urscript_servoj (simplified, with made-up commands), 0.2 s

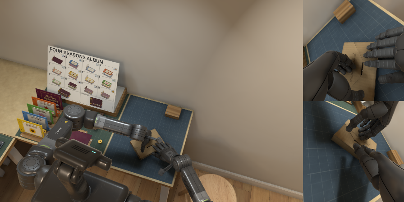R joints 24 51 -47 108 57 -49 -11, 399 -182 15, 1 1 -100, 63 78 1, 30, tips 56 104 74, 27 145 95, 4 153 102, -17 145 97, -40 122 86. L joints 72 8 -96 87 50 -78 86, 433 -54 54, -27 0 -96, -96 -2 27, 54, tips 15 -12 125, 21 -82 125, 4 -80 125, -12 -82 122, -28 -83 109. Torso joints 354. Camera -206 -307 1473, 54 19 -82, 35 -94 2
right: servoj([0.4150, 0.8829, -0.8223, 1.8840, 0.9943, -0.8604, -0.1895])
right: rq_move(174)
right: set_thumb([0.056, 0.104, 0.074])
right: set_index([0.027, 0.145, 0.095])
right: set_middle([0.004, 0.153, 0.102])
right: set_ring([-0.017, 0.145, 0.097])
right: set_little([-0.040, 0.122, 0.086])
left: servoj([1.2481, 0.1480, -1.6803, 1.5211, 0.8720, -1.3662, 1.5085])
left: rq_move(113)
left: set_thumb([0.015, -0.012, 0.125])
left: set_index([0.021, -0.082, 0.125])
left: set_middle([0.004, -0.080, 0.125])
left: set_ring([-0.012, -0.082, 0.122])
left: set_little([-0.028, -0.083, 0.109])
set_torso([0.354])

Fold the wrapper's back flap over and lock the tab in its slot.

right: servoj([0.4197, 0.8785, -0.8266, 1.8801, 0.9914, -0.8747, -0.1853])
right: rq_move(181)
right: set_thumb([0.056, 0.104, 0.075])
right: set_index([0.027, 0.146, 0.095])
right: set_middle([0.003, 0.149, 0.107])
right: set_ring([-0.018, 0.145, 0.097])
left: servoj([1.2604, 0.1507, -1.6677, 1.5333, 0.8860, -1.3843, 1.5054])
left: set_index([0.020, -0.082, 0.125])
left: set_middle([0.004, -0.081, 0.125])
